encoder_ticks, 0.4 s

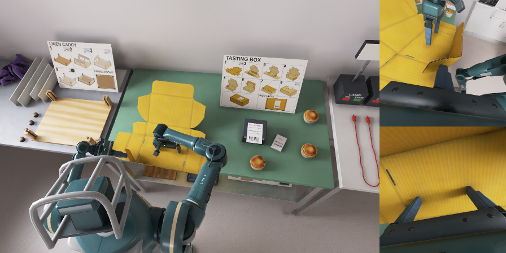R joints 84 19 -99 90 -96 79 -107, 462 -39 15, 1 0 -100, 2 100 0, 110. L joints 3 31 3 111 94 -88 116, 380 171 57, 8 -90 -43, -100 -9 0, 0. Torso joints 356. Base. Camera -50 -359 1220, 48 16 -86, 17 -98 -9
3009,2266,922,3067,957,2947,829,110,2079,2400,2086,3314,3123,1046,3370,0,356,0,0,2048

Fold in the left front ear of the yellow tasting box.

2995,2264,911,3063,947,2934,822,110,2201,2346,1951,3272,3088,1030,3394,0,356,0,0,2048
